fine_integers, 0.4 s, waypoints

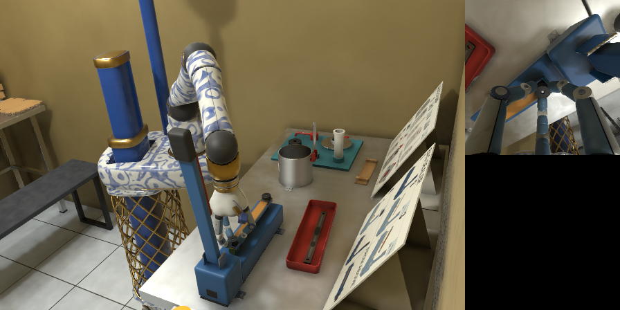R 299 -509 903, 0 0 -100, -100 -2 0, 21, tips 0 -18 146, 16 9 146, -16 9 146. Base. Camera 476 -1286 1533, -17 88 -45, 98 15 -10
29897,-50938,90319,-22382,22041,-81,2116,0,-1848,14566,1613,938,14564,-1625,905,14590,0,0,0

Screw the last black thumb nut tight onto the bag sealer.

29890,-50969,90363,-22804,21690,-143,2526,0,-2159,14517,1746,1040,14590,-1816,981,14565,-8,1,-2
